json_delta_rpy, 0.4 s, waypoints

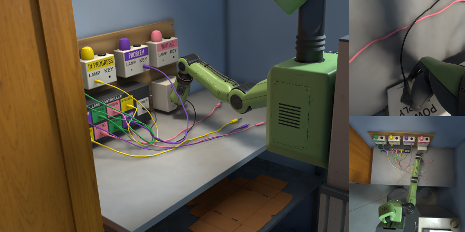R 763 -301 879, 66 -59 -47, -5 59 -81, 1, tips 18 34 106, 18 57 108, 7 44 64, -10 42 57. Base. Camera -409 917 1455, 66 -66 -36, -72 -69 -6

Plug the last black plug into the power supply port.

{"arm": {"position": {"x": 1.2, "y": 0.1, "z": -0.1}, "rotation": {"roll": -0.1, "pitch": 0.0, "yaw": 0.0}, "grip": 0.00, "thumb": {"thumb_x": 0.0, "thumb_y": 7.0, "thumb_z": -3.0}, "index": {"index_x": 1.2, "index_y": -6.0, "index_z": -3.0}, "middle": {"middle_x": 0.0, "middle_y": 0.0, "middle_z": -0.9}, "ring": {"ring_x": 0.0, "ring_y": 0.7, "ring_z": -0.6}}}
